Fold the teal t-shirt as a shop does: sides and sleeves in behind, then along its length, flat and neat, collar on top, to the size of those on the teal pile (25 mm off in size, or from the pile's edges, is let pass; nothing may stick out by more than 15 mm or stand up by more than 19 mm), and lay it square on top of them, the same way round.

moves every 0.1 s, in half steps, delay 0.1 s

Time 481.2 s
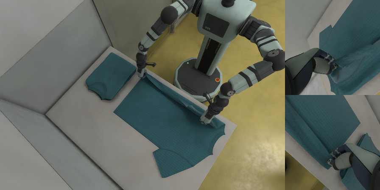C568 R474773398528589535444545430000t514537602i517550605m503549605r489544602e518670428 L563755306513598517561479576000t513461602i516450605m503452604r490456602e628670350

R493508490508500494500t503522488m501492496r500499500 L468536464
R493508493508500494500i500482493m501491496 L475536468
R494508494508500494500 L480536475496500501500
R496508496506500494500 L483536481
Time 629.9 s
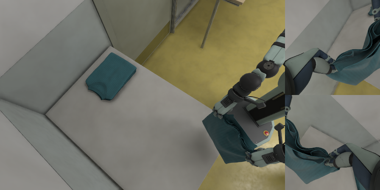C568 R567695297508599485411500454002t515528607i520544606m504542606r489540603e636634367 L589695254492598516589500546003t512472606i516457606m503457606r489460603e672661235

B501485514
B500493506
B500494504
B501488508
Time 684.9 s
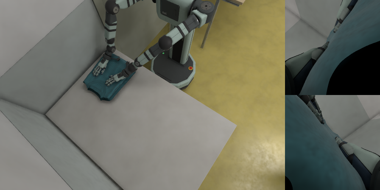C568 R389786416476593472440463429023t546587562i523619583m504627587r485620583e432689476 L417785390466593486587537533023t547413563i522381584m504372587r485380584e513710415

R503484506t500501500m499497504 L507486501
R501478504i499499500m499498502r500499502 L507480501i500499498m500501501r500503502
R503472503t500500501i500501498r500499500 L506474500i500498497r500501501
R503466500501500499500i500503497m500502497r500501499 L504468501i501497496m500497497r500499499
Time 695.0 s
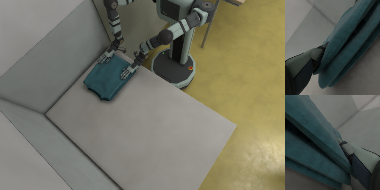C568 R398788441470592475428461442026t546587563i523622580m504629584r485622581e430684479 L442786405470592475569539561026t547413563i523379581m504370584r485378580e512697415

L507518504504500493500m499510511r500504506
Rm500497505 Li499506507r500503504
Ri498490510 Lm499511511
L507518504
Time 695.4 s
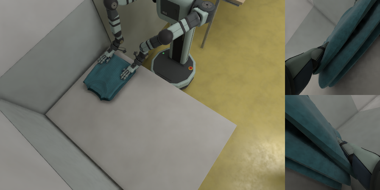C568 R398788441470592475429460442026t547587563i523621581m503630585r485622581e430684479 L442786405470592474569539561026t546413563i522379582m504370585r485378582e512698415

Li499506506
Lt500500501i499506505
Rt502499501 Lr500502503
Rm501496503 Li499505504
Ri498490510
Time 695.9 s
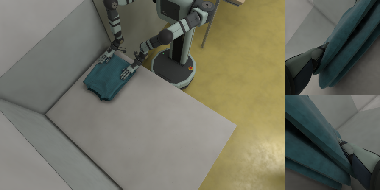C568 R398788441469592475429460442025t547587563i523621581m503629586r485622581e430684479 L442786405470592474569540561025t547413563i522380582m504371586r485378582e512698415

Rt501499500m501497503 Li500505505
Rm501496502 Lt500501501r501502502
Rt501500500
Ri498490510m501497501 Lt500500501i500504505
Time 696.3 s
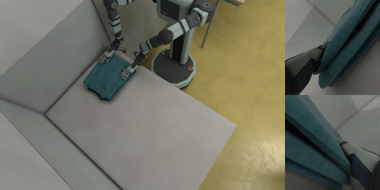C568 R398788441469592475429460442025t547587563i523621581m503629586r485622581e430684479 L442786405470592474569540561025t547413563i522380581m504371585r485378582e512698415

Ri498489510 Lm498511510
Rm501496504 Lr500502502
Rm501495505 Lt500501501
Lt500501501
Rt500499501m502495506 Lm499512510
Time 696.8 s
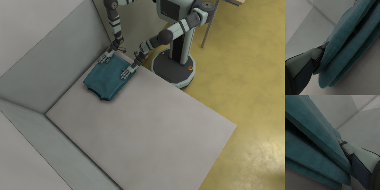C568 R398788441470592475429460442024t547587562i522621581m503628585r485622581e430684479 L442786405470592474569539561025t546413562i522380581m504371585r485378582e512698415

R506516506 L507516504
R506512506 L507512504
R506506506i498488511m502496505 L507508504m499511511e510506487
R506502506 L507504504m499512511r501502502e510506484
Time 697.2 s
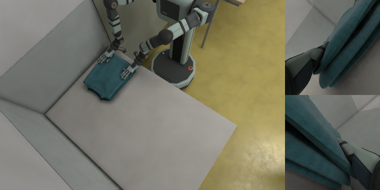C568 R398787441470592475428461442024t547587562i522620581m504628586r485622581e430684479 L442786405471592474569539561024t547413563i522380582m503372586r485378582e512697415

R506498506m501497504 L507498504m499511511r501502502e508500489
R506494506i499490509m501498503 L507494504i500503503m499510509e508496491
R504488504i499492508m501499501 L507490504m499508508
R506482503i499493506m501500500 L506484503t500500499i500501501r500501500
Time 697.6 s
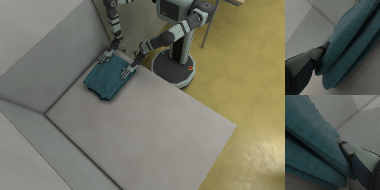C568 R398785441471593476428462442022t547587563i522617585m504626589r485622581e431681480 L442784405472593475570537561022t547413563i522382584m503375589r486380583e514697412

R506478503t500501500i499496504m501501499 L504476501t500499499i500500499m499505505r500499499
R506470500i500499501m500502497 L504470501i500498497m500502502
R506466500501500499500i500501499m499502497 L504466501i500497497m500499499
R503460497504498496500i501506494m499502498 L503462500506498497500m501495495r499499499
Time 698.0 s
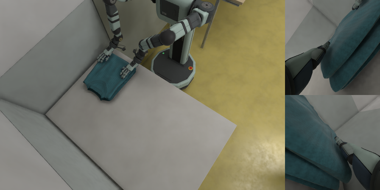C568 R398780441472593477428464441020t547587563i521612590m505627587r485622581e431676482 L443779405473593476570536562019t547413562i522382583m503380594r486379582e515693411

R501456496511496491500i501506494 L501458496514496494500i500498499m501493493
R500452492515494487500i501506494 L501454493520496491500m501493493
R500450489517494486500i501504496 L503450491521496490500e520456491
R498448484517492486500 L503450489522496488500i500499499
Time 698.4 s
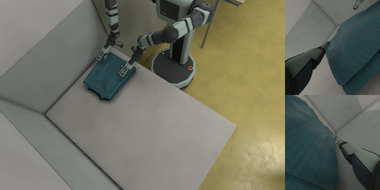C568 R398771440480597485427475436024t547587563i522619583m504629586r485622581e434666485 L443770405479597486570525567024t547413562i522379581m504372587r485378582e518686409

R495444482517492483500i500501499 L500446486525494488500i500499498
R493442479518492481500 L500444483525494488500
R492444476519492483500 L502446480525494488500
R492446473518494484500 L504448479524494490500i500499499
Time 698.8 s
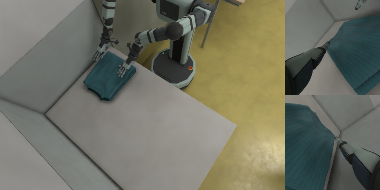C568 R397759436494600497429493430025t547587563i522621581m504629586r485622581e439656489 L443758402488599504569506572025t547413562i522380582m504371586r485378582e523677407

R492446470517494486500 L504448476522496488500i500499499
R491446469517494486500 L502448474521496490500
R491450472515494484500 L502452477520494491500i500499498
R491452472514494486500 L504456476520494491500
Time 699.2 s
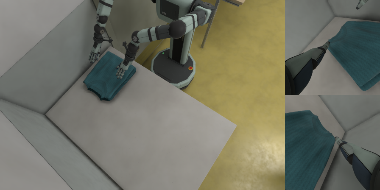C568 R395747430505599510432511427025t547587563i522621581m504629586r485622581e443652488 L443747397495598521566488574025t547413562i522379581m504371586r485378582e526673406

R491456472512494487500 L504458479518496493500
R491462475513496490500 L504462482515498493500i500499499
R494464477511496491500 L504464482514498494500i500498498
R494468480508496491500 L504468484511498494500i500499498
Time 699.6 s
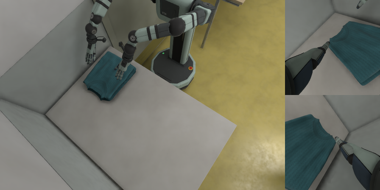C568 R393738424514597519437524426025t547587563i522621581m504629586r485622581e444654485 L443738393500594533563474573024t547413562i522380583m504371586r485378582e525671408

R494472483507496493500 L504474484511498494500i500498498
R495476485506498494500 L504478487510496496500
R497478486506498494500 L504480490507498496500i500499498
R498480487504498496500 L504482490506498497500i500499498
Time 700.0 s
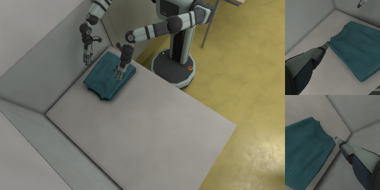C568 R391732420519595525440531426025t547587563i522621581m504629586r485622581e444658481 L444732390503591541560465572025t547412562i522379581m504371586r485378582e522671412

R498482490503498497500 L504484493506498497500
L506490497i500499499
R503496500503500500500 Li501498498
hold
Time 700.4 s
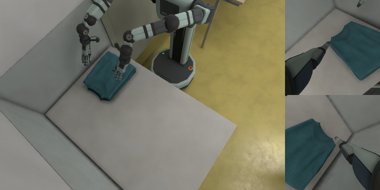C568 R390730418521594527442534426025t547587563i522621581m504629586r485622581e443661479 L443730388505590544559462571024t547412562i522380583m504371586r485378582e519672415

Li501498498
hold
Li500499499
L506500503
L507500504
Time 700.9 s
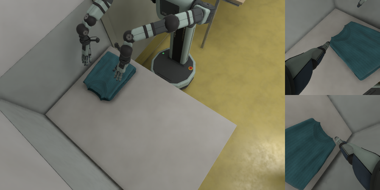C568 R390729418521594528442535427025t547587563i522621581m504629586r485622581e443661478 L444730388505590544559462571025t547412562i523378580m504371586r485378582e519672415

hold
hold
Li500502502
Lt504502502i499503504m500501501
Lt517518511i498510510m500506506r501502503
